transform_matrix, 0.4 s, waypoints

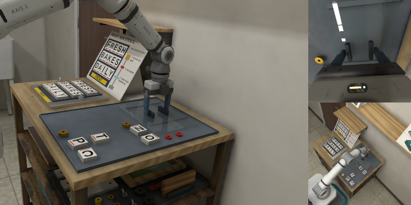R 727 1 38, -1 0 -100, 100 -6 -1, 88. Base. Camera 72 -747 434, 61 71 -35, 78 -62 9
matrix: 0.060 0.998 -0.005 0.727 0.998 -0.060 0.003 0.001 0.002 -0.005 -1.000 0.038; gripper: 0.088
base: 0.000 0.000 0.000

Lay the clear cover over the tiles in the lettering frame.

matrix: 0.060 0.998 -0.007 0.727 0.998 -0.060 0.003 0.001 0.002 -0.007 -1.000 0.043; gripper: 0.071
